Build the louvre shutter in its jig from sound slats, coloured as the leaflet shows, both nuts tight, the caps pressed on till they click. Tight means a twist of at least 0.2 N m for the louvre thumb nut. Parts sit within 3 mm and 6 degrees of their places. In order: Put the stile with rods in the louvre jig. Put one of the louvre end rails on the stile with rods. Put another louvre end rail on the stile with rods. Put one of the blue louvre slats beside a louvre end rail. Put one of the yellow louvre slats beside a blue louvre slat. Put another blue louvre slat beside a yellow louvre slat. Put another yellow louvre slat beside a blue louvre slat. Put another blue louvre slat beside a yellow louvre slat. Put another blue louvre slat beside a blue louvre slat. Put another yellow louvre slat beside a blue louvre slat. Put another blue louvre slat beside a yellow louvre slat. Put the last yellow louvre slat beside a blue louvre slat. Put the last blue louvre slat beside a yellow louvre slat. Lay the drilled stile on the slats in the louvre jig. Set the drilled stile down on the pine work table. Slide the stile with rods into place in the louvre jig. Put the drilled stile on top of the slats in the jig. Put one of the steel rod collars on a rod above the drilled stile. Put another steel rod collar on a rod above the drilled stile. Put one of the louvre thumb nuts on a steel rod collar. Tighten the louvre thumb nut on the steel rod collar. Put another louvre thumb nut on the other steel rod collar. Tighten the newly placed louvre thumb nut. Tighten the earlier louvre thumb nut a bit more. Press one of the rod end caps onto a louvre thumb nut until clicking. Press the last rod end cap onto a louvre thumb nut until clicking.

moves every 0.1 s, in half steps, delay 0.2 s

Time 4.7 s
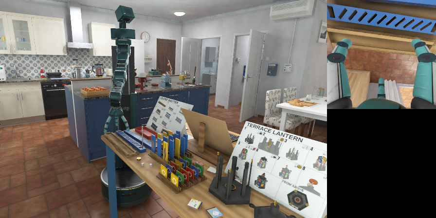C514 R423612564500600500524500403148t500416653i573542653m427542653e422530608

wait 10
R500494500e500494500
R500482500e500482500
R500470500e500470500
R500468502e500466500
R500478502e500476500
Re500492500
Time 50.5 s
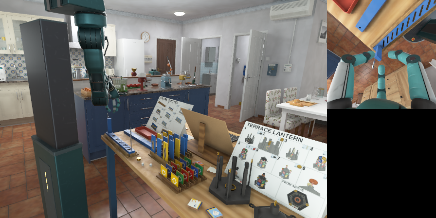C514 R415589592499600502436501423038t500473652i523514652m476514652e417551515

R569500466500538500500
R569500466500538500500
R569500466500538500500
R569502466500538500500
R569502466500538500500
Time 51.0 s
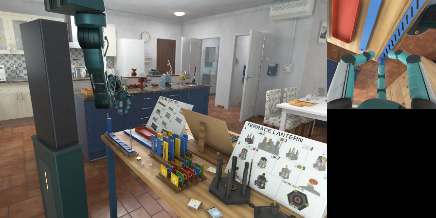C514 R433589583499600503413500450038t500473652i524514652m476514652e422554510

R569500466500536500500
R569500466500536500500
R569500466500538500500
R569500466500538500500
R569502466500538500500
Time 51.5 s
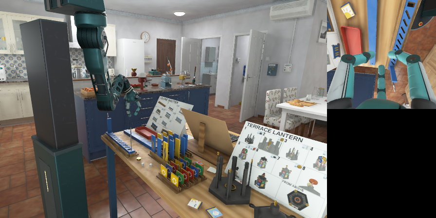C514 R451589574499600504402500482038t500473652i524514652m476514652e428555507

R569502466500538500500
R569500466500538500500
R569500466500538500500
R569500466500538500500
R569500466500538500500
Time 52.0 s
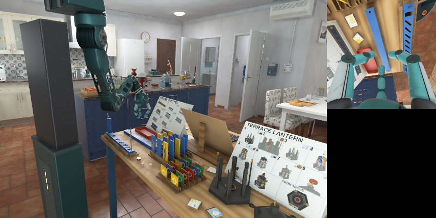C514 R469590565500600505401499517038t500473652i524514652m476514652e434555506

R569500466500538500500
R569500466500536500500
R569500466500536500500
R569500466500538500500
R569500466500538500500
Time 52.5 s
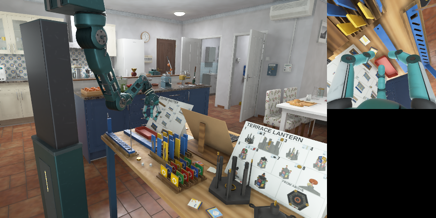C514 R487590556501600505413498549038t500473652i524514652m476514652e442553507

R569500466502538500500
R569500466502538500500
R569500466500538500500
R568500468500538500500
R569500466500538500500
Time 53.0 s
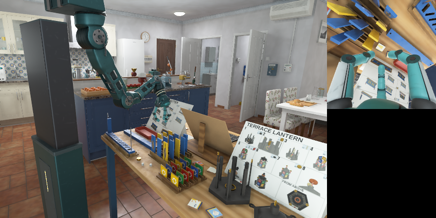C514 R505590547502600506435496576038t500473652i524514652m476514652e453549509

R569500466500538500500
R569500466500538500500
R569500466500538500500
R567504466502536500500
R560520469502532500500
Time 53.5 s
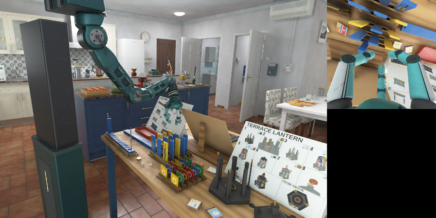C514 R524590538503600506465496594038t500473652i524514652m476514652e467541510

R551536474500528500500
R530540485500518498500
R513532495
R500518500
hold
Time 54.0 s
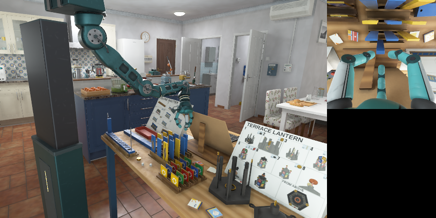C514 R536597532504600506488495599038t500473652i524514652m476514652e476534510

hold
hold
R502510500
R502522500
R500534500
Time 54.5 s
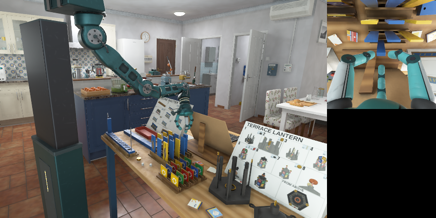C514 R536599532505600506488495599038t500473652i524514652m476514652e476534510

R500542500
R500538500
R500526500
R500512500500500500500
hold
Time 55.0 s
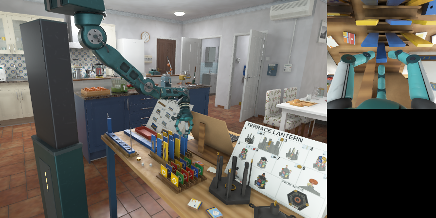C514 R536608532504600506488495599038t500473652i524514652m476514652e478531512

hold
R500500500t500502500i499499500m502499500
Rt500504500i497498500m504498500
Rt500504500
Rt500504500i497498500m504498500
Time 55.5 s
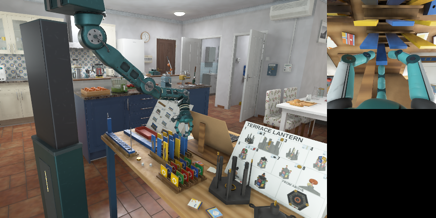C514 R536609532504600506488495599035t500475652i523513652m477513652e478531512

Rt500504500i497498500m504498500
Rt500504500i497498500m504498500
Rt500504500i497498500m504498500
Rt500504500i497498500m504498500
Rt500504500i497498500m504498500
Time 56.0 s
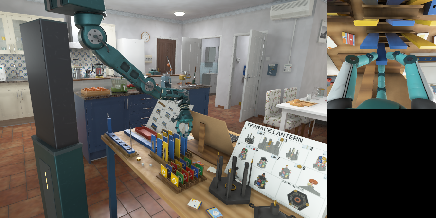C514 R536609532504600506488495599023t500481652i518510652m483510652e478531512

Rt500499500i496498500m499500500
Rt500502499i498499499m503498498
Rt500505497i495497497m508495496
Rt500509496i491495495m512493494
Rm512493494
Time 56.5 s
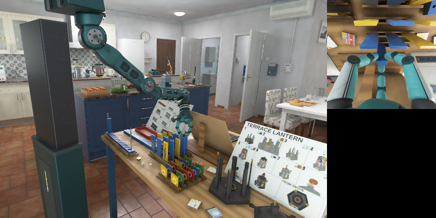C514 R536609532504600506488495599019t500483652i515509652m484509652e478531512

R500498500
R500490500i495497497
R500480500
R500464500i495498498
R500452500
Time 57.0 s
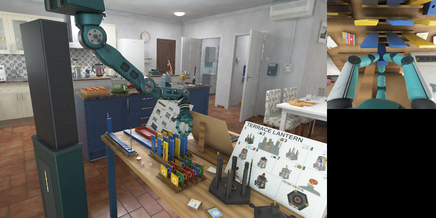C514 R536607532504600506488495599015t500485651i512507650m484509652e478532511

R500456500
R498472500
R498486500
hold
hold
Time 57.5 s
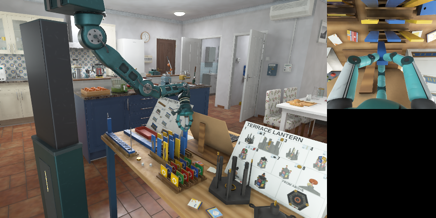C514 R536598532504600506488495599015t500485651i512507650m484509652e476534510

hold
R495500511500494500500i496499498m512492494
R485500522500486500500
R473500539500474500500i496499498m512492494
R466500552502466500500i495499498
R461500560502462500500i495499498m512492493
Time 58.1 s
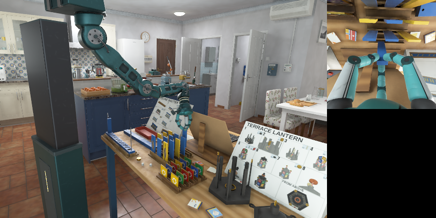C514 R534598535504600506481495598015t500485651i512507650m484509652e473535512

R461500560502462500500i496499498m512492493
R461500558502462500500i496499498m512492493
R461500556502464500500i496500498m512492493
R459500554502464498500i496500499m512492494
R456500547502462498500i496500499m512492494
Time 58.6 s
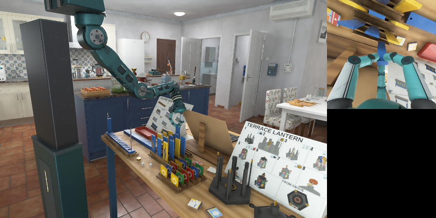C514 R524598550501600508449494586015t500485651i512507650m484509652e465539516

R450498532502462500500i496500499m512492494
R442496515500462500500i495500498m512492493
R434496496500464500500i495500498m512492493
R429494483500464500500t499506497i496500498m512492493
R426494479500462502500i496500499m512492493
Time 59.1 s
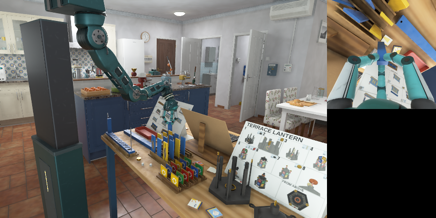C514 R511597559499600509423494564015t500485651i512507650m484509652e454546514

R424494479500462502500i496500499m512491493
R424496479500462502500t499506497i496500499m512491493
R426496477500462500500t499506497i496500498m512491493
R426494479500462500500t499506497i496500498m512491493
R424494479500462502500t499506497i496501499m512491493
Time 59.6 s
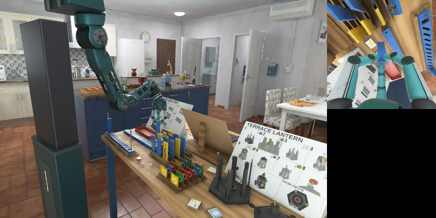C514 R491596553496600508406494534015t500485651i513507651m484509652e440556501

R424494479500462502500t499506497i496501499m512491493
R424494477500464502500t499506497i496501499m512491493
R422496477500464502500t499506497i496501499m512491493
R419496472500466502500i496501499m513491493
R414500459500474502500i496501499m513491493
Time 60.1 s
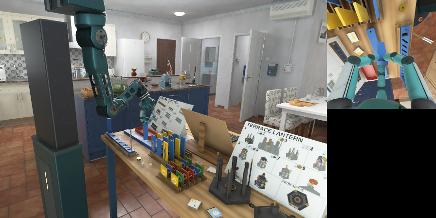C514 R471594547494600506400494501016t500485651i513507651m484509652e429560488

R416506448500482502500t499506498i496501499m513491493
R445516439t499506498i496501499m513491493
R477524439t499506497i496501499m513491493
R497528457t499506497i496501499m513491493
R504528480t499506497i496501499m513491493
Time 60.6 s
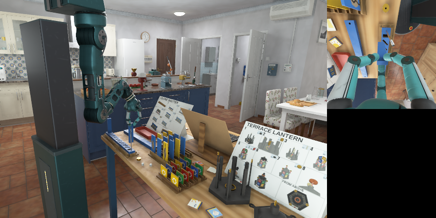C514 R452596535493600504402493483016t500485652i513507651m484509652e421560469

R505518495t499506497i496501499m513491493
R502506500500500500500t499506497i496501499m513491493
Rt499506497i496501499m513491493
Rt499506497i496501499m513491492
R500500498t499506497i496501499m513491492
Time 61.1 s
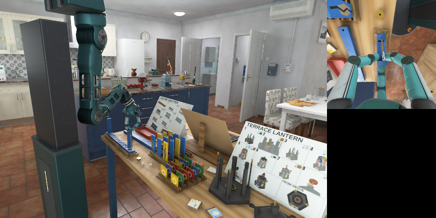C514 R453600531492600504402493483016t500485651i513507651m484509652e420560465

R500502496t499506497i496501499m513491492
R500506496t499506497i496501499m513491493
R500510496t499506497i497501499m513491493
R500512496t499506497i497501499m513491493
R500514498t499506498i497501500m513491493
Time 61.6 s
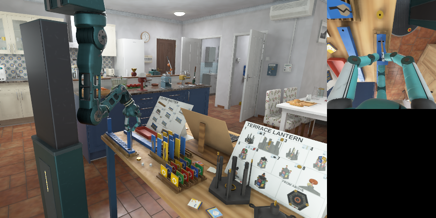C514 R453601530492600504402493483016t500485651i513507651m484509652e419560464

R500514500t499506498i497501500m513491493
R500512500t499506497i496501499m513491492
R500508500t499506497i496501499m513491493
R500504500t499506497i496501499m513491493
Rt499506498i497501499m513491493
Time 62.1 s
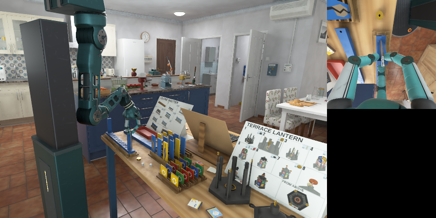C514 R453605530492600504402493483016t500485651i513507651m484509652e419560463

Rt499506498i497501499m513491493
Rt499506497i497501499m513491493
Rt499505498i497501499m510493495
Rt500502499i499500499m503498498
Rt500499500i501500500m499500500
Rt500498500i501501500
Rt500498500i502501501m499500500
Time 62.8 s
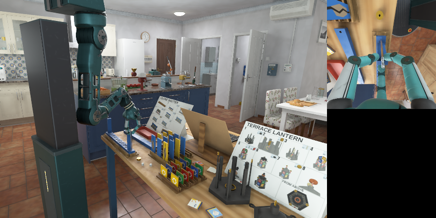C514 R453605530492600504402493483017t500484652i513507651m483510652e419560463

Rt500497500i503502501m499501500
Ri503502500m498501499
Rt500498500
Rt500498500i502501500m499500500
Ri502501501
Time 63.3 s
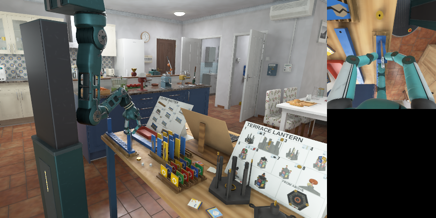C514 R453605530492600504402493483023t500481652i516509651m481511652e419560463

R500498500t500498501i502501501
R500488500500500498500i502501501
R500474500498500496500
R502452500495500493500
R508434499493502491500t500501500
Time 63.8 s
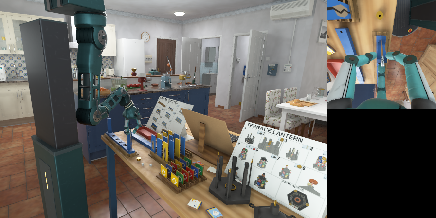C514 R453602530493600504402494483028t500478653i519511652m480511652e419560463

R535436490493512491500i499500500m501499500
R565452482495524493500
R586476474497532496500
R596494469498534498500
R600502470500534500500
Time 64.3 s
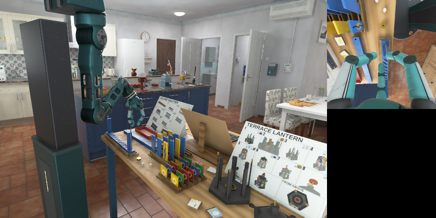C514 R465589526500600500400500498026t500479653i518511652m481511652e422561472

R600504470500536500500
R600504470498536498500
R596506471498534498500
R581522476500528498500
R561540481500522498500
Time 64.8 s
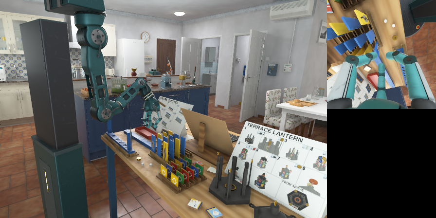C514 R491590518499600500404499530026t500479653i518511652m482511652e430560483

R533542490498512498500
R512530497
R502516500
hold
hold
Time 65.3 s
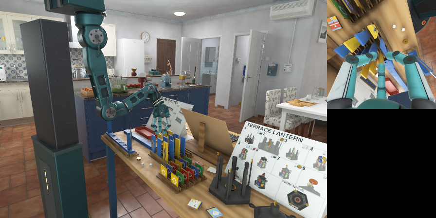C514 R499598515500600499408500539026t500479653i518511652m482511652e433560484

hold
R500510500500502500500
R498522498
R496536498
R496542498
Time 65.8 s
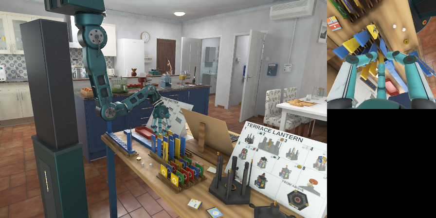C514 R499600515500600499408500540026t500479653i518511652m482511652e433560484

R498538498
R500526498
R500514500
R500504500
hold
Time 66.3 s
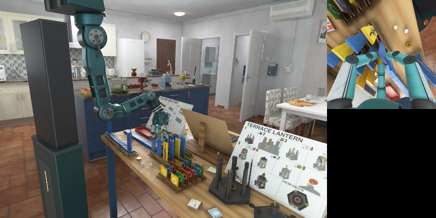C514 R499608515500600499408500540026t500479653i518511652m482511652e431560482

Rt500503500i498499500m502499500
R500500500t500506500i496498500m504498500
hold
Rt500506500i496498500m504498500
Rt500506500i496498500m504498500
Rt500506500i496498500m504498500
